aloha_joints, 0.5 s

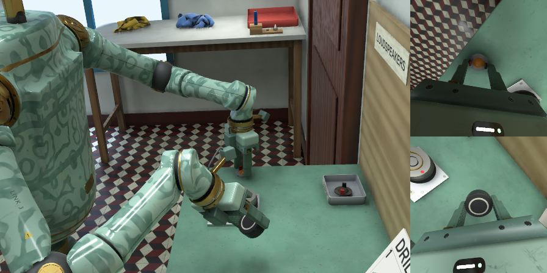R joints 41 38 -48 116 55 -83 -162, 524 -135 902, 58 29 -76, 76 -53 38, 55. L joints 56 37 -60 88 95 -111 -73, 503 234 822, -1 -1 -100, 48 -88 0, 45. Torso joints 326. Base. Camera 533 -964 1490, -10 90 -43, 99 7 -7
[0.973, 0.648, -1.039, 1.543, 1.652, -1.941, -1.279, 0.41, 0.713, 0.665, -0.844, 2.021, 0.967, -1.443, -2.819, 0.50, 0.326, 0.000, 0.000, 0.000]

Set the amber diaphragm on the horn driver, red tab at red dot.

[0.975, 0.646, -1.039, 1.541, 1.653, -1.942, -1.277, 0.36, 0.713, 0.665, -0.843, 2.021, 0.967, -1.443, -2.819, 0.41, 0.326, 0.000, 0.000, 0.000]
